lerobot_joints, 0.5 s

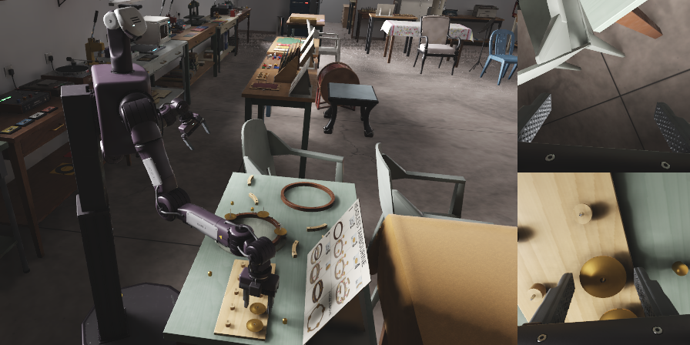R joints 12 18 56 69 7 -91 66, 324 -646 33, 0 0 -100, 76 -65 0, 63. L joints -21 -6 16 137 -2 -87 -79, 399 319 195, 46 13 -88, -78 -41 -47, 110. Torso joints 827. Base. Camera -60 -1523 973, 35 82 -45, 93 -37 3
{"right_j1.pos": 11.8, "right_j2.pos": 18.4, "right_j3.pos": 55.9, "right_j4.pos": 69.4, "right_j5.pos": 6.7, "right_j6.pos": -91.1, "right_j7.pos": 65.8, "right_grip.pos": 57, "left_j1.pos": -20.7, "left_j2.pos": -6.4, "left_j3.pos": 15.7, "left_j4.pos": 137.3, "left_j5.pos": -1.9, "left_j6.pos": -87.0, "left_j7.pos": -79.0, "left_grip.pos": 100, "t1.pos": 826.8, "forward.pos": 0.0, "left.pos": 0.0, "turn_left.pos": 0.0}

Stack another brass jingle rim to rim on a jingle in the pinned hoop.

{"right_j1.pos": 11.8, "right_j2.pos": 18.2, "right_j3.pos": 56.2, "right_j4.pos": 69.7, "right_j5.pos": 6.7, "right_j6.pos": -91.1, "right_j7.pos": 65.6, "right_grip.pos": 35, "left_j1.pos": -20.8, "left_j2.pos": -6.4, "left_j3.pos": 15.7, "left_j4.pos": 137.3, "left_j5.pos": -1.9, "left_j6.pos": -87.0, "left_j7.pos": -79.0, "left_grip.pos": 100, "t1.pos": 826.8, "forward.pos": 0.0, "left.pos": 0.0, "turn_left.pos": 0.0}
